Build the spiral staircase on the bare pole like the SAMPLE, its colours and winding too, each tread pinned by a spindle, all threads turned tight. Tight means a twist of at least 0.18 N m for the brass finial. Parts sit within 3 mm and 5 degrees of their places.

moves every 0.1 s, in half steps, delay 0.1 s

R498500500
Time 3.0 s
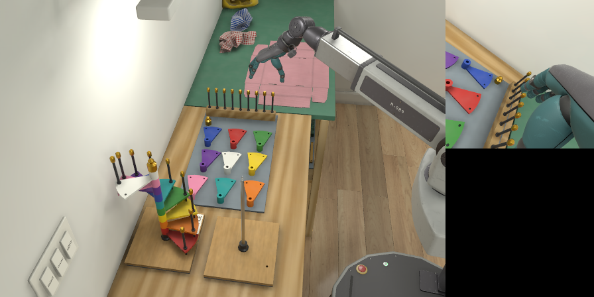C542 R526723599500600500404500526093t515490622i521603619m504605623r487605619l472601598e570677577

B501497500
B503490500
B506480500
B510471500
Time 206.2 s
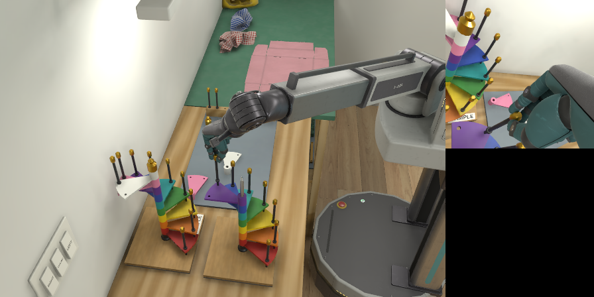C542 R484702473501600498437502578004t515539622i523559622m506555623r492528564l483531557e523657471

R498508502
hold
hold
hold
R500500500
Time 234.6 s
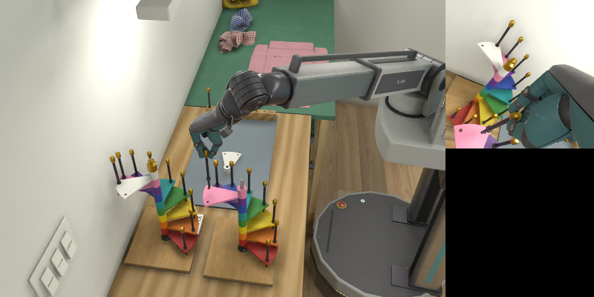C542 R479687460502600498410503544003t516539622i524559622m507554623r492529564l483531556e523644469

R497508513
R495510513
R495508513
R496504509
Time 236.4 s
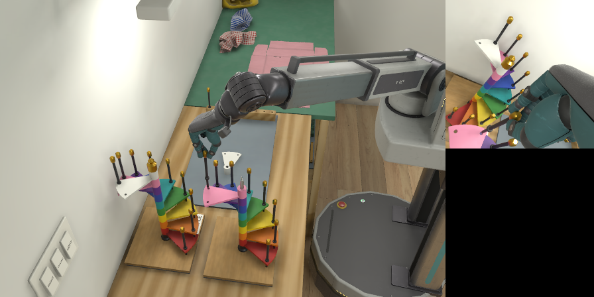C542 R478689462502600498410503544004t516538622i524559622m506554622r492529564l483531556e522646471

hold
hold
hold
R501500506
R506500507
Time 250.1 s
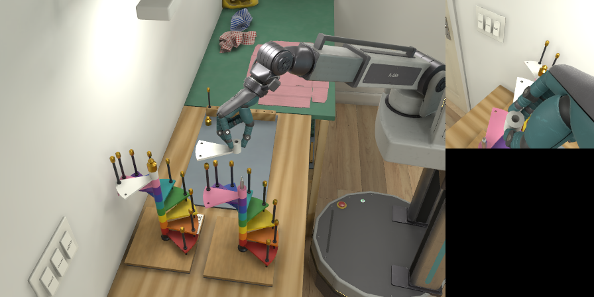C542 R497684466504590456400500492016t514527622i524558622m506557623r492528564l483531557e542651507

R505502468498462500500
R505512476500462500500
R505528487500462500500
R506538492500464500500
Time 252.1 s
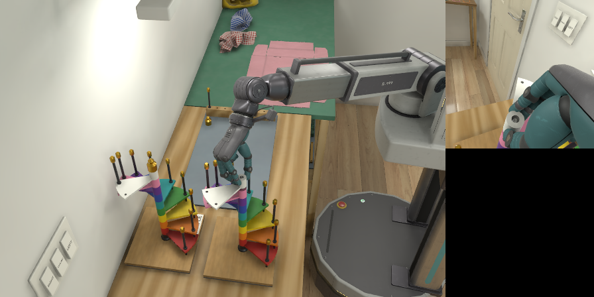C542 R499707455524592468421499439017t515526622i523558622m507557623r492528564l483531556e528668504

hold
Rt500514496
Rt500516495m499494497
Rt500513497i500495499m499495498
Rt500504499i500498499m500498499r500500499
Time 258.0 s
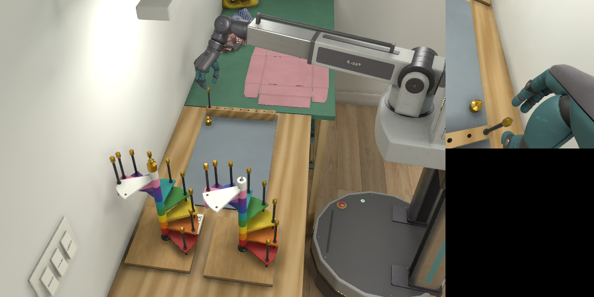C542 R472744624503600502423503437036t515522622i524573623m506573623r492531578l482532570e513694634

hold
hold
R500512502t500504500i500494500m500495500
R498524502t500506500i500493500m500494500
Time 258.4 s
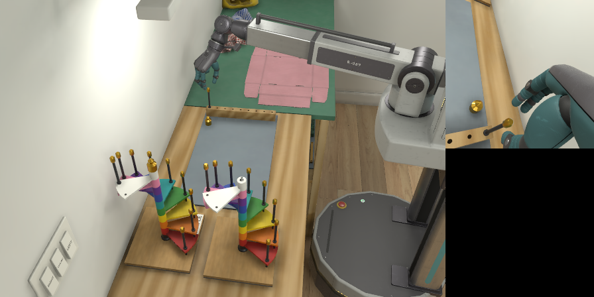C542 R472744624503600502423503437036t515522622i524573623m506573623r492531578l482532570e513694633

R498528502i500493500m500494500
R498524502t500505500i500495500m500494500
R500516500t500505500
R500510500t500505499i500496500m500497499r500500499
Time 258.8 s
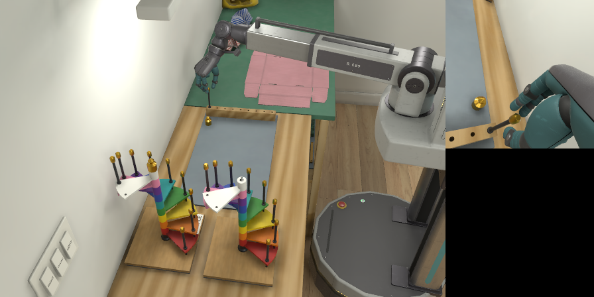C542 R472749624503600502423503437021t515529622i524564623m506565623r492531578l482532570e513699634

Rt500501500i500499500
R500502502t500501500
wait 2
Rt500502500i500497500
Rt499505500i500494499m500496501
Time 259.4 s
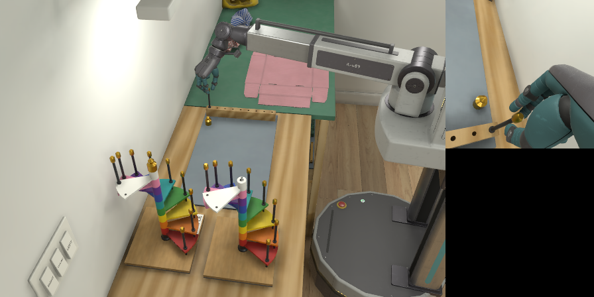C542 R472750624503600502423503437016t516532622i524563623m506563622r492531578l482532570e513700634

Rt499505500
Rt500505500i500495499m500496500
Rt500505500i500495499m500494500
Rt500500499i500498499m500499499
Rt501506498m500497499l501500500
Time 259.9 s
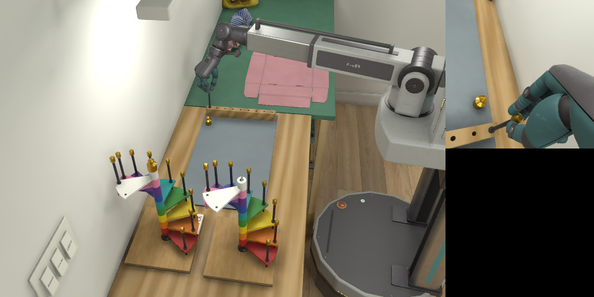C542 R472750624503600502423503437007t515536623i524557622m506560623r492531578l482532570e513700634

Rt501511495i499498499m500495497r500499496l501499497
Rt502515494i499496499m500493497l502499496
Rt501513495i499495499r500499496
Ri499494498r500499496l502500496
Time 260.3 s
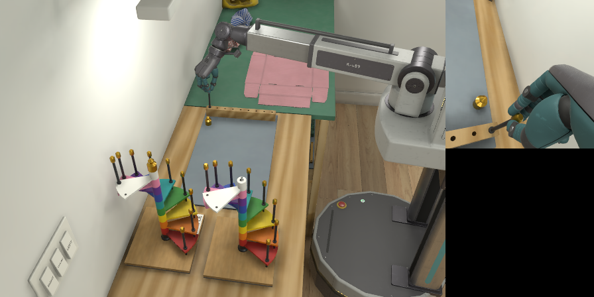C542 R472750624503600502423503437004t515538622i524556621m506559623r492531575l482531568e513700634

Rr500499496l501499496
Rr500499496l501499496
Ri498496499r500499496l501499496
Rr500499496l501500497
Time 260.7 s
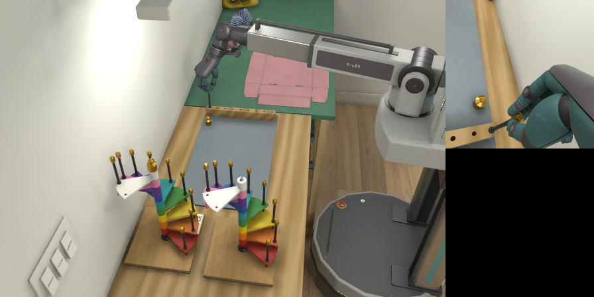C542 R472750624503600502423503437004t515538622i524555621m507559623r492530572l483531563e513700634

Rr500499496l501500497
Rr500499496
R498496500
R498480500m499492497r499500497l500501499
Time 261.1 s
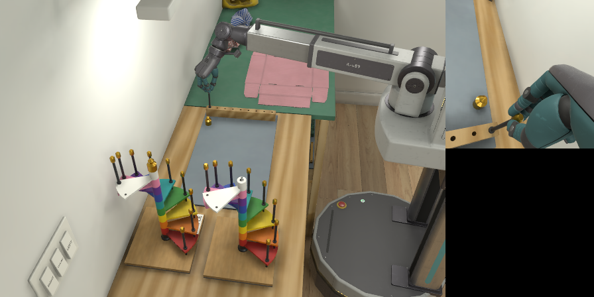C542 R472750624503600502423503437004t515538622i523555621m507559623r492528567l484530559e513700634

R500460500
R501440494
R502428483r500501497
R503428460
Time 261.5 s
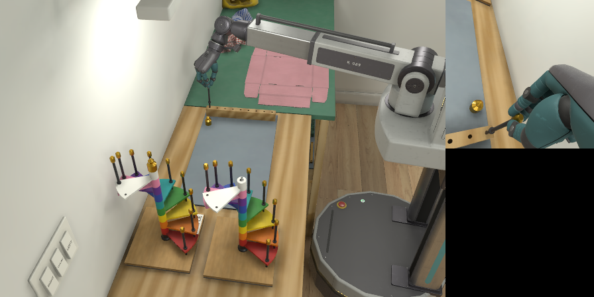C542 R472742623503600502423503437004t515538622i523555621m506558623r492528565l483531557e513693633

R506434437
R508442420498500500500
R509450414498498498500
R511454411497498497500
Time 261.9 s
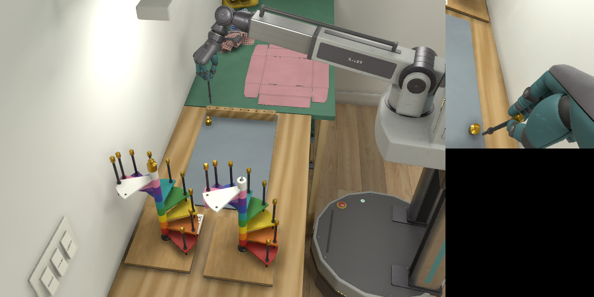C542 R473729613503600502423503437004t515538622i523555621m506558623r492529564l483531557e515681622

R511456413495500497500
R513458413495500497500
R515460411495500497500
R514460409495500497500
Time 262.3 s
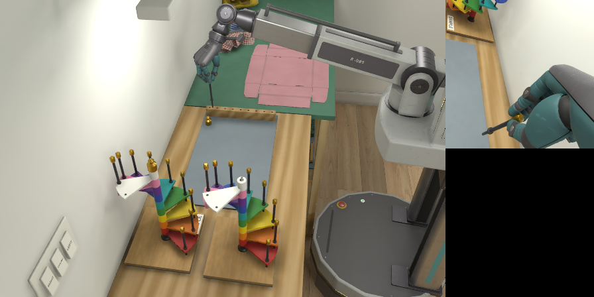C542 R476718591505600500423503436004t515538622i523555621m506558623r492529564l483531557e516672606

R515460411493500495500
R515462411493498495500
R515462411493498495500
R515460413493500495500
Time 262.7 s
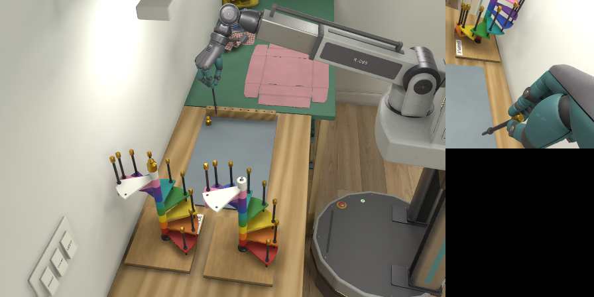C542 R479710573507600497423503436004t515538622i523555621m506558623r492529564l483531557e519666590

R515462413493500495500
R515462413493500495500t500511496m500492496l501500500
R515462413493500495500
R515460413495500495500
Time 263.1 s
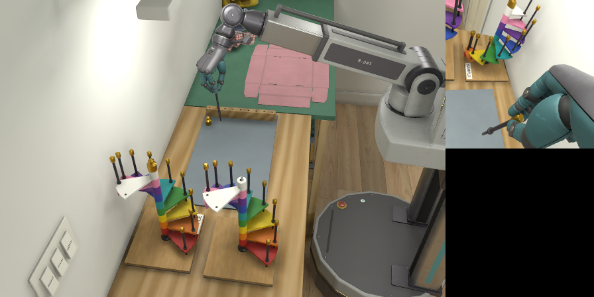C542 R482702553510599492424503436004t515538622i523555621m506558623r492529564l483531557e520659575

R515460411495498495500
R513460411493498495500
R511460411493500495500
R509462412495500495500
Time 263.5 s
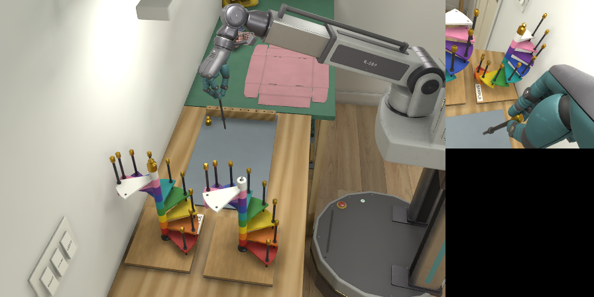C542 R486692530514598489424503435004t515538622i523555621m506558623r492529564l483531556e521652560

R508462410495500497500
R506462410495500497500
R504464411
R501464407
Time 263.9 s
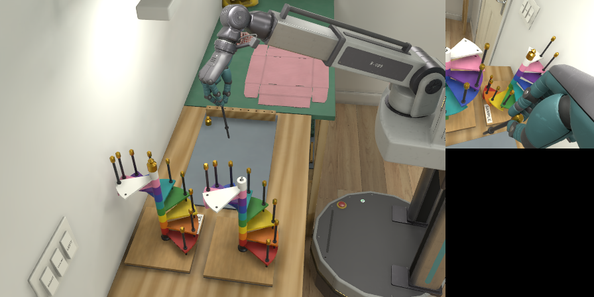C542 R488685512517598486424504435004t515538622i523555621m506558623r492529564l483531556e521645544

R501466407
R499468406
R495472407500500502500
R491474406501500504500
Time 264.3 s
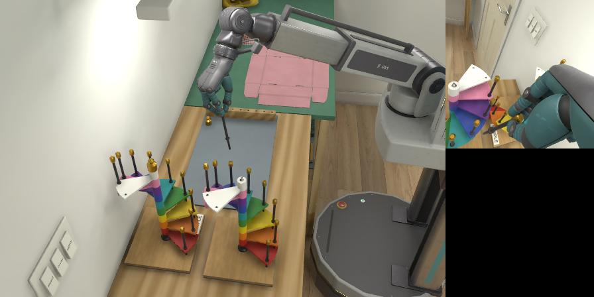C542 R489677491517597486424504435004t515538622i523555621m506558623r492529564l483531556e520638525

R488478404503500505500
R486484403506502507500
R482492404508502508500
R477508409511500512500
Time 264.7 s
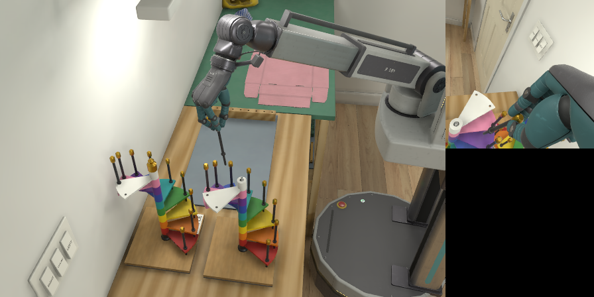C542 R486672467514598489424504435004t515538622i523555621m506558623r492529564l483531556e518633505

R475524417513500513500
R479532445513502513500
R484534475510502510500
R491522496
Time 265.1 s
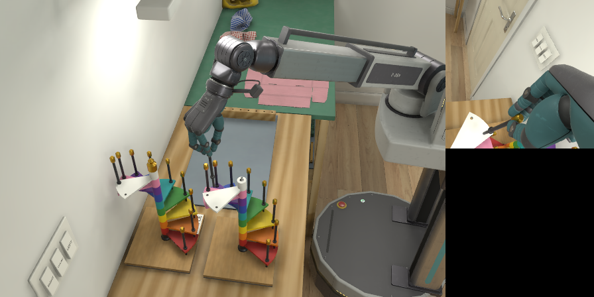C542 R481676450505600499423503436004t515538622i523555621m506558623r492529564l483531556e517635485

R497506503500500502500
R499500504500500502500
hold
hold
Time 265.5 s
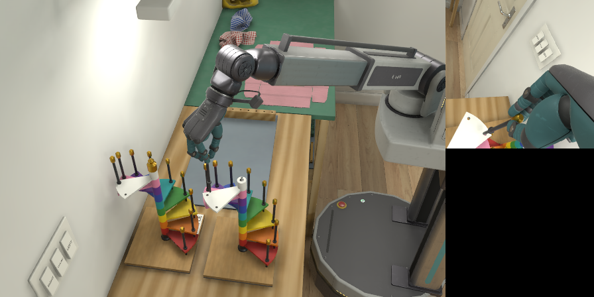C542 R480679449503600502423503437004t515538622i523555621m506558623r492529564l483531556e517638483

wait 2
R499498504
R497498507
hold
R499498504
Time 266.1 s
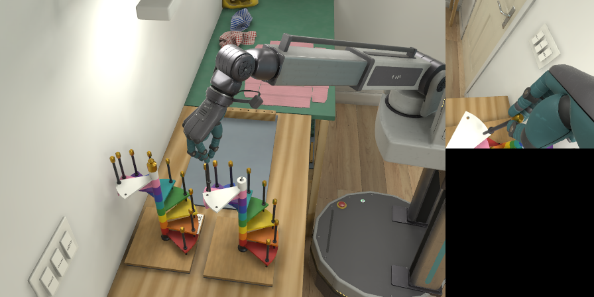C542 R480679449503600502423503437004t515538622i523555621m506558623r492529564l483531556e517638483

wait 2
R495504503
R492510502
R492510502
R493508504t499511495i500497499
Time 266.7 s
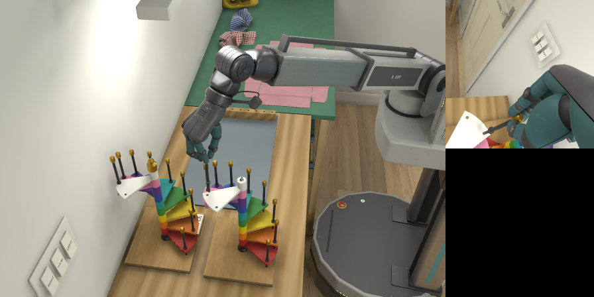C542 R480680449503600502423503437004t515538622i523555621m506558623r492529564l483531556e517638483

R495506503
hold
hold
hold
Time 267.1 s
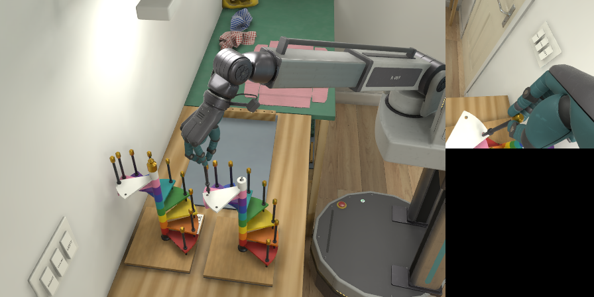C542 R479682449503600502423503437004t514538621i524555621m506558623r492529564l483531556e516640483

R501498504498500502500
R501500504497500505500
R503500503497500505500
R502500502497500505500
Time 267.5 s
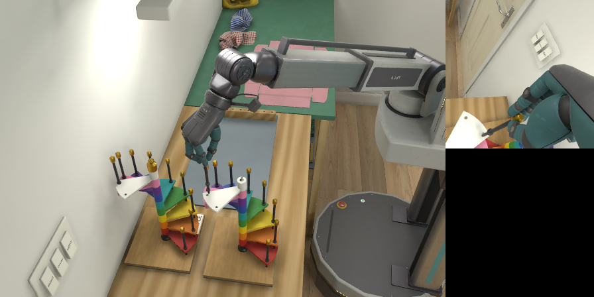C542 R479682449501600501423501437004t514538621i524554621m506558623r492529564l483531556e517640484

hold
hold
hold
R497500505t501511496
hold
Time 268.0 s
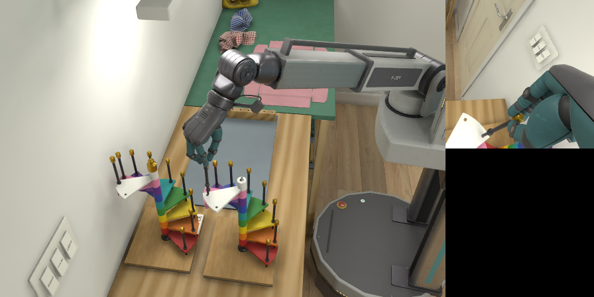C542 R479682449499600500423499437004t514538621i524554621m506558623r492529564l483531556e518641484

R497498503
hold
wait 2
R499500504
R499502504
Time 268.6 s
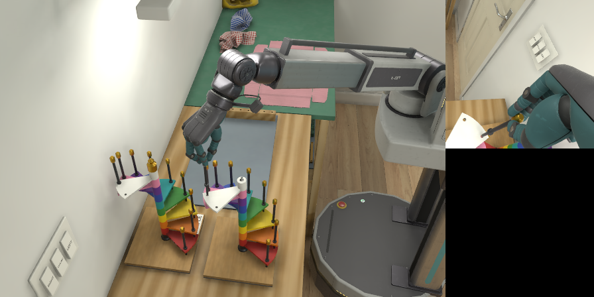C542 R479682449499600500423499437004t514538621i524555621m506558623r492529564l483531556e518641484

R497504505
R497504505
R498504502
R500506502
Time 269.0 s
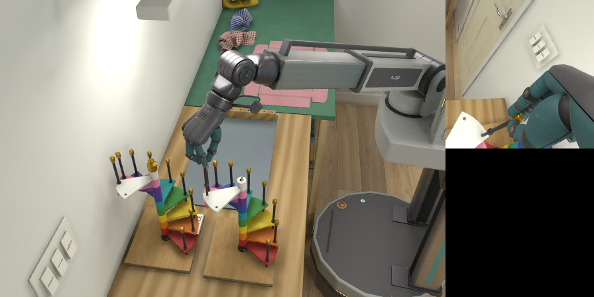C542 R479683450499600500423499437004t514538621i524555621m506558623r492529564l483531556e518642485

hold
hold
hold
R498506502
R498512500
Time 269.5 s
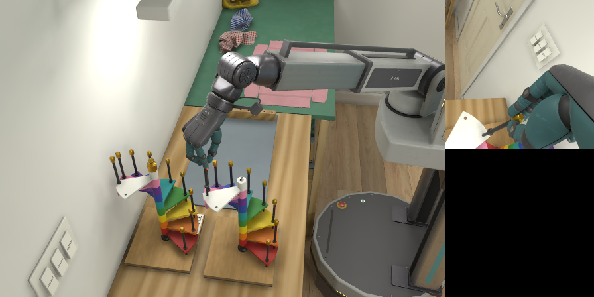C542 R479683449499600500423499437004t514538621i524555621m506558623r492529564l483531556e518642484

R500516500
R500516500
R500516500
R498512500
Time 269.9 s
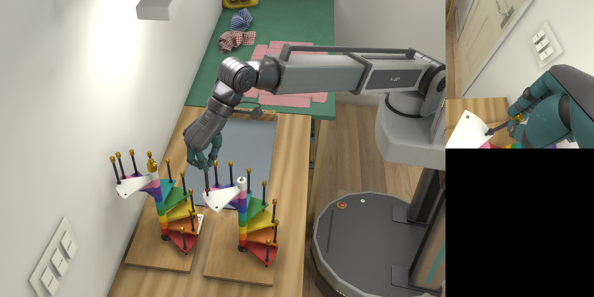C542 R479687449499600500423499437004t514538621i524555621m506558623r492529564l483531556e518645484

R498508502
hold
Rt501510497m500491496
hold
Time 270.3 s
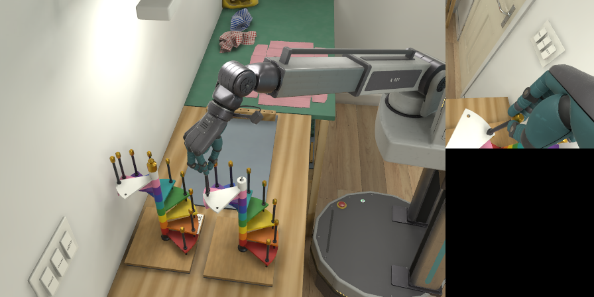C542 R479689449499600500423499437004t514538621i524555621m506558623r492529564l483531556e518647484

hold
R498500502
R500502500
R500504500
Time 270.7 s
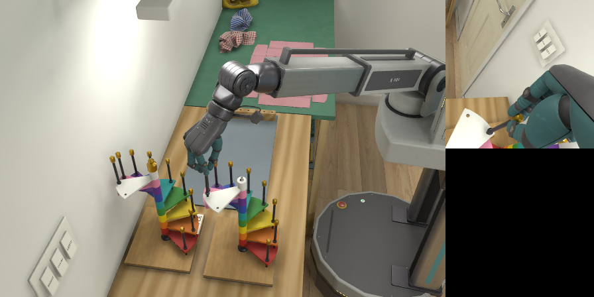C542 R479689449499600500423499437004t515537622i524554621m507558623r492529564l483531556e518647484

R498506502
R499506504
R499504504
R497504507
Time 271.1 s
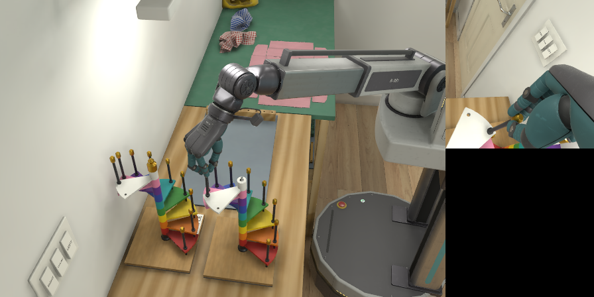C542 R479690448499600500423499437004t515537622i524554621m507558623r492529564l483531556e519648484

R496504509
hold
R497500505
hold
hold
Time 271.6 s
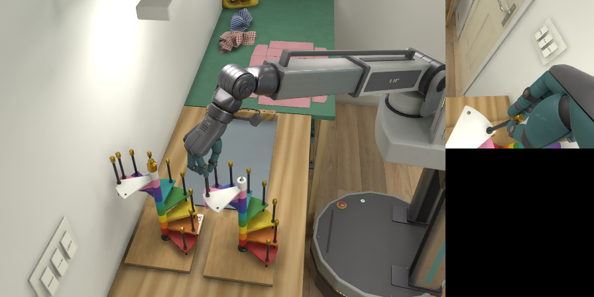C542 R479691449499600500423499437004t515537622i524554621m507558623r492529564l483531556e518649485

Rt501508497i499498499m499493496r500500499l500500501
Rt500503499i500499500m500498499l500500501
R500496502t500499500i500501500m500501500r499500500l501500500
Rr499500500l501500500
